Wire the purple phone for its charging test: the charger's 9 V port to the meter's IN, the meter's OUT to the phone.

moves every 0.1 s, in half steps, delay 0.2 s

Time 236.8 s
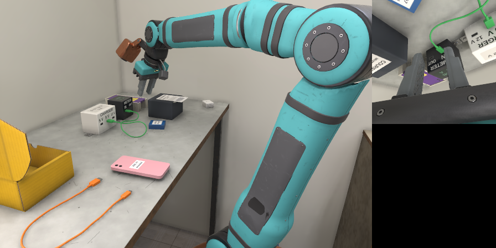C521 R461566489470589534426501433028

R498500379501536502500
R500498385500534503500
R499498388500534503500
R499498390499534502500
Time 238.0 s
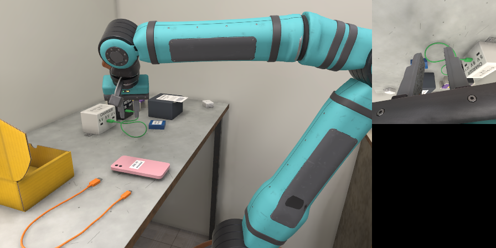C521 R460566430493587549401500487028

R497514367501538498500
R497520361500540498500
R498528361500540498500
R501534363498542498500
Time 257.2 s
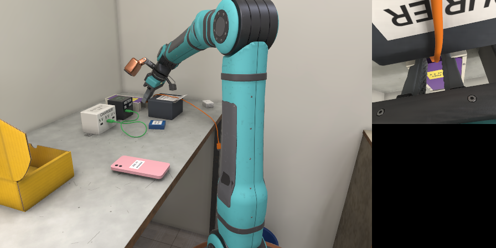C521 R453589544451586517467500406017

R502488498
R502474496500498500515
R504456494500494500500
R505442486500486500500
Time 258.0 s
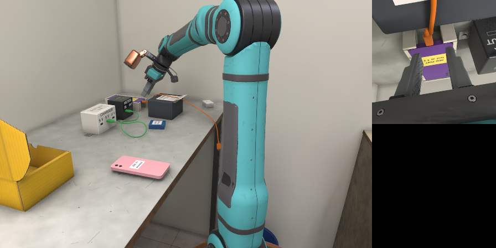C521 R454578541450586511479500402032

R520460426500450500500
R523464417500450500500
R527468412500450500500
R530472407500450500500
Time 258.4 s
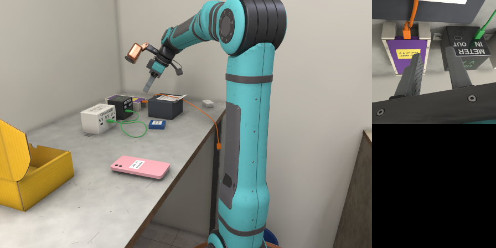C521 R457572530449586497507501400032

R532476405498450499500
R531482403498450499500
R534486401498450499500
R535490399498450499500
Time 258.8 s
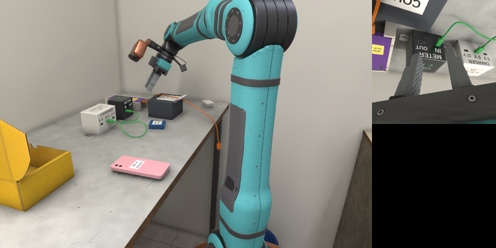C521 R461568516451586484532501405032

R535494398498450499500
R535498399499450499500
R534504402499448498500
R534508402499448498500
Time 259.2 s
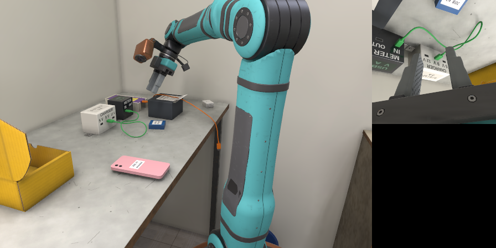C521 R467567500458586471557501418032

R533514403500448500500
R531518406500450500500
R528524411500450500500
R525530416499452498500
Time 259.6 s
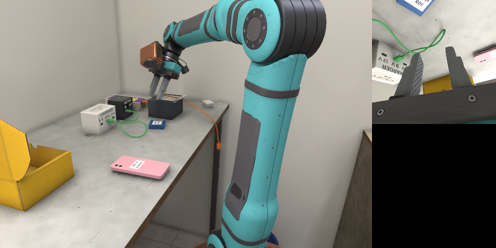C521 R473569482470586459581501442032

R521538421499452498500
R517540433500458498500
R511538448500468500500
R505530463500480500500
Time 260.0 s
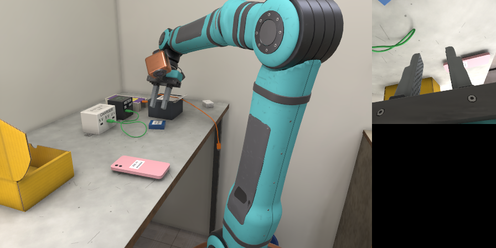C521 R476575469483587453594500466032

R503518478500490500500
R502510488
hold
hold
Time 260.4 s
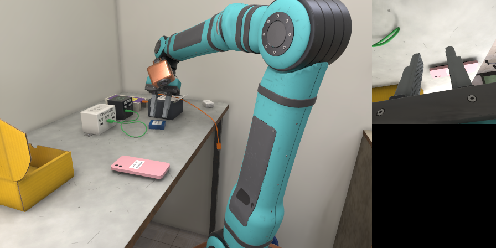C521 R476579464487587452597500475032

hold
R506494506
R514488514502500498500
R531476536508500498500
R549466557512500496500
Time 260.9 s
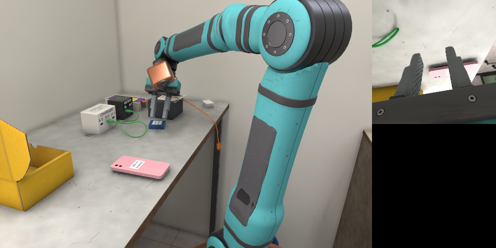C521 R477579465487587452597500474032

R565462577516500496500
R576464590518500496500
R577470591518500496500
R570476584518500496500
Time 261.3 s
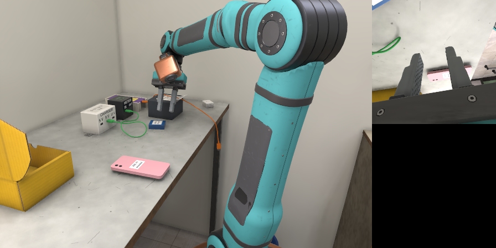C521 R485574475489590457597500474032

R552484562514500496500
R534490538
R517494517
R508496505
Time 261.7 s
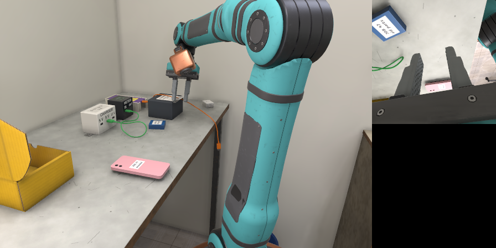C521 R494571487490593465597501474032

hold
hold
hold
R508496503
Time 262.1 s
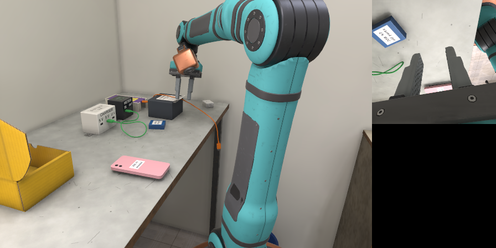C521 R497570489491594466597500475032

R519494511500506500500
R542488525500516500500
R563484542500526500500
R584478556500536500500
R596476566500542500500
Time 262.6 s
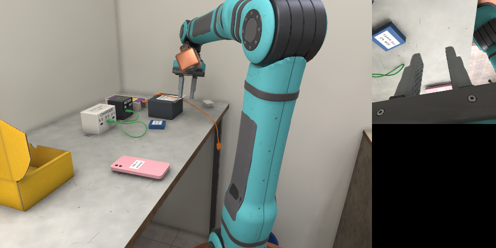C521 R502569493488594467595500468032

R603472570500546500500
R607472570500548500500
R606472573500548500500
R607472571498548501500
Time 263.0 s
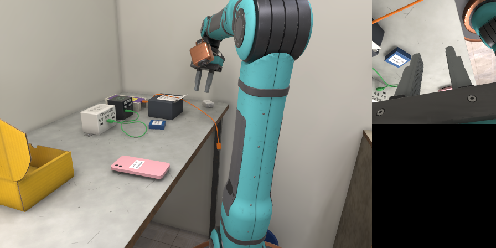C521 R516565503481593470585500448032

R607472572497548499500
R607472572499548498500
R607472573500548500500
R605472573500548500500
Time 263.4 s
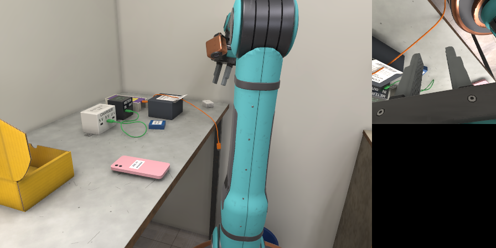C521 R533561515473593475567500426032

R598476568500544500500
R587478559500540500500
R563484540500528500500
R540488523500518500500
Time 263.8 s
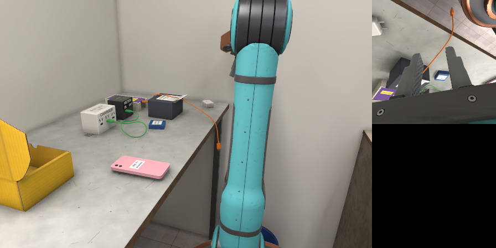C521 R552557529466593484543500410032

R519494511
hold
hold
hold
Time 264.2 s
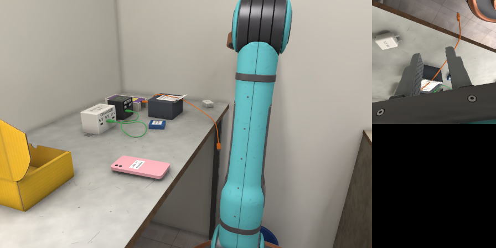C521 R557555532465593486535499406032

hold
hold
hold
R500498496
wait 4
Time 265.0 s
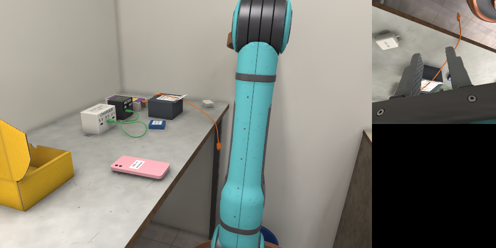C521 R557555532465593486536499407032

B497501500
B489506500
B478513500
B467519500
R503496495 B457524500
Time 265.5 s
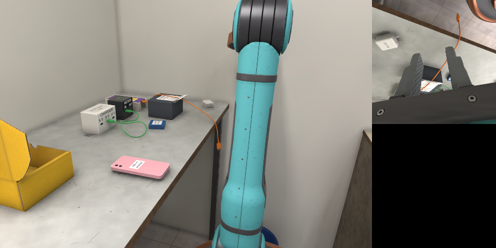C521 R558556532465593486536499407032

B450528500
B446530500
B444531500
B446530499
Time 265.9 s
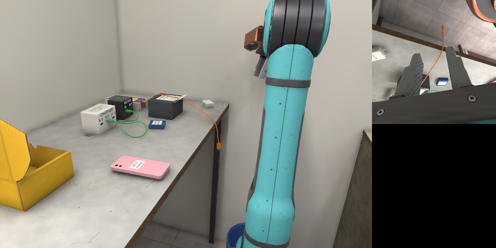C521 R574555519465593486536499407032

B450528499
B456524500
B465520500
B476514500
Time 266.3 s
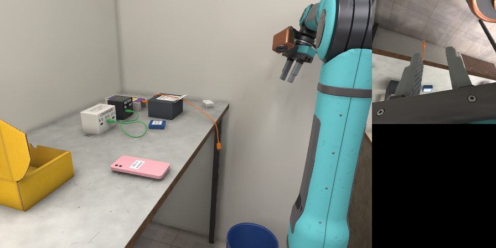C521 R597555500465593486535499406032

B487507500
hold
hold
hold
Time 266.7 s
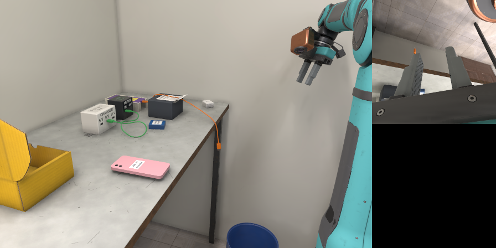C521 R605555494465593486535500406032

hold
hold
hold
R498502496501498498500
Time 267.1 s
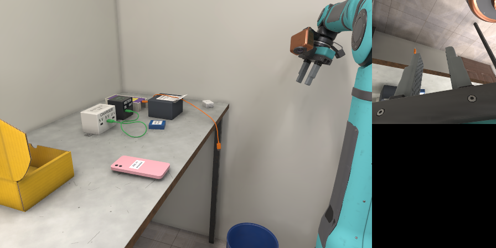C521 R605555494465593486535499406032

R492508495503494495500
R479520489506488487500
R465532484509480479500
R454544479510474473500
R447552479513470470500
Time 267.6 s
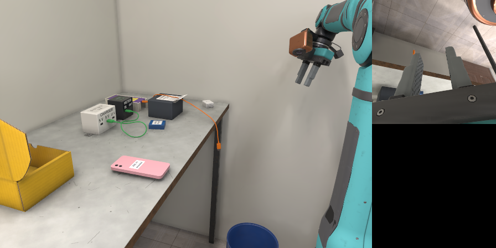C521 R603557494468594487538500408032

R443556477516468470500
R442556477520468470500
R441554478520468470500
R442554480522468472500
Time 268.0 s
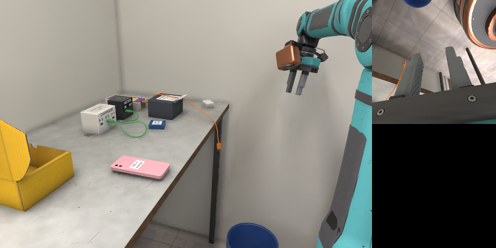C521 R593567490488599490554498416032

R441554480523466472500
R440554481525466474500
R439552481525466474500
R438552482527466476500
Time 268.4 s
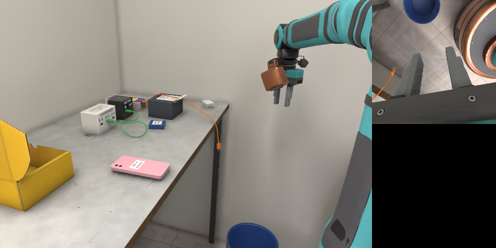C521 R583576487506600502569497428032

R437552482529466478500
R438550484529466478500
R438548486531466480500
R439548489530466482500
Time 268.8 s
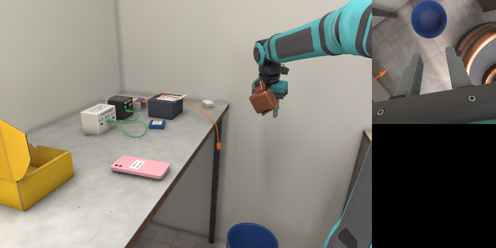C521 R574584485518597518580496440032

R444544492530466483500
R448542495529466485500
R449540499531466487500
R450540499531466488500
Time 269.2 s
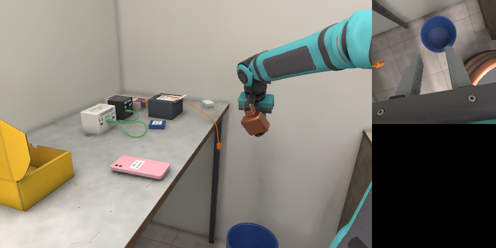C521 R563594483523588541591495458032

R450540501533464490500
R448538501533464491500
R448538499533464492500
R448536500533466493500
